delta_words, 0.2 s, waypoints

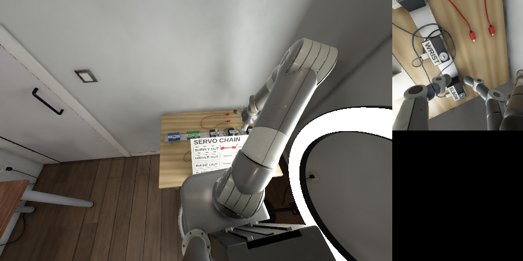R 342 840 583, 6 98 18, 32 -19 93, 28, tips 0 -27 176, 30 125 156, 0 25 178, -30 125 157. Base. Camera 940, 0 85 53, 100 0 0

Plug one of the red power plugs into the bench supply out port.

R left 30 down 10 away 30 tipnear 3 ccw 30 close 1t500500500i500500501m500500500r500500500 B500500500
